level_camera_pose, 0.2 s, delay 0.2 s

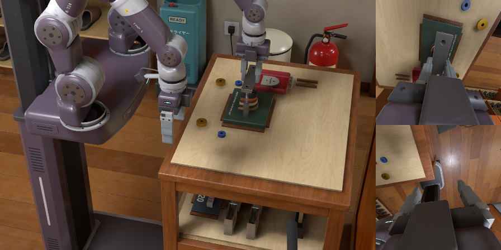R -45 968 1284, -1 100 0, -25 0 -97, 94. L 182 1023 1608, -1 100 0, -97 -1 25, 32. Base. Camera 1162, -1 60 80, 100 1 0
R489742571499600500475500403094 L546756652499600500403499525032 B500500500

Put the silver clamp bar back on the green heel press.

L546757652499600499403499525021
